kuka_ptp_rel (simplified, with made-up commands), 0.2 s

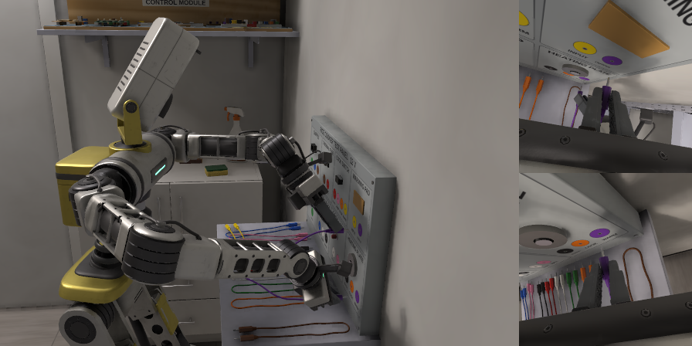R joints 97 51 -114 98 -83 26 -141, 554 -150 87, 47 53 -71, 20 -84 -50, 11. L joints 92 -2 -75 78 52 -83 98, 548 -121 245, 64 -21 -74, 21 -88 42, 11. Torso joints 420. Base. Camera 492 -1059 685, -11 94 -32, 99 12 1

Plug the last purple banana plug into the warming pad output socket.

R: PTP_REL {A1 -1.34, A2 -1.75, A3 1.83, A4 -3.73, A5 3.28, A6 1.08, A7 -3.69}
R: GRIP(0.0)
L: PTP_REL {A1 -0.17, A2 0.00, A3 0.38, A4 -3.46, A5 0.16, A6 1.89, A7 -2.98}
L: GRIP(0.3)
